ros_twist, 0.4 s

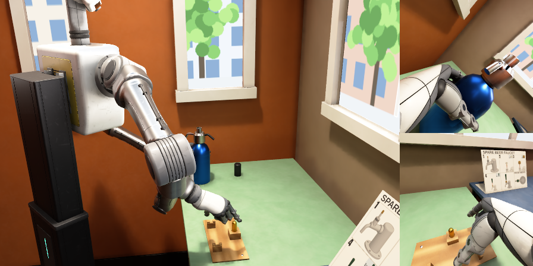R 275 -439 881, 52 17 -84, 30 -95 0, 72, tips 9 -10 133, 17 108 135, 7 47 83, -11 43 71. L 589 -6 895, -8 -98 -17, -100 8 0, 90, tips 9 5 134, 25 -101 136, 7 -102 136, -11 -103 131. Base. Camera -555 -1196 1564, 66 68 -32, 71 -70 -3

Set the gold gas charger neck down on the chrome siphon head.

right_twist: {linear: {x: 0.045, y: -0.009, z: -0.037}, angular: {x: -0.01, y: -0.01, z: -0.02}}
right_gripper: {position: 0.062}
right_thumb: {thumb_x: 0.004, thumb_y: 0.023, thumb_z: 0.003}
right_index: {index_x: -0.001, index_y: -0.023, index_z: 0.005}
right_middle: {middle_x: -0.002, middle_y: 0.000, middle_z: -0.002}
right_ring: {ring_x: 0.000, ring_y: 0.000, ring_z: 0.000}
left_twist: {linear: {x: 0.000, y: 0.000, z: 0.000}, angular: {x: 0.00, y: 0.00, z: 0.00}}
left_gripper: {position: 0.075}
left_thumb: {thumb_x: 0.000, thumb_y: 0.000, thumb_z: 0.000}
left_index: {index_x: 0.000, index_y: 0.000, index_z: 0.000}
left_middle: {middle_x: 0.000, middle_y: 0.000, middle_z: 0.000}
left_ring: {ring_x: 0.000, ring_y: 0.000, ring_z: 0.000}
cmd_vel: {linear: {x: 0.000, y: 0.000}, angular: {z: 0.000}}
